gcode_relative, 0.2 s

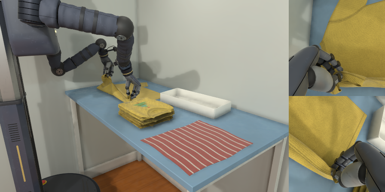R 483 3 46, -30 -8 -95, 92 23 -31, 0, tips 16 45 122, 19 57 126, 4 55 125, -12 50 122, -28 52 109. L 423 314 110, -22 -24 -95, -65 -69 32, 0, tips 16 -45 121, 22 -59 125, 4 -55 124, -12 -52 122, -28 -54 109. Base. Camera 154 -1197 442, 32 90 -30, 94 -34 -2

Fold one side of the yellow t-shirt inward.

T1 G91 G1 X5.0 Y-0.8 Z0.1 A-0.8 B2.6 C0.0 S0.0
T2 G91 G1 X13.1 Y2.4 Z-4.0 A-1.6 B1.7 C-5.9 S0.1
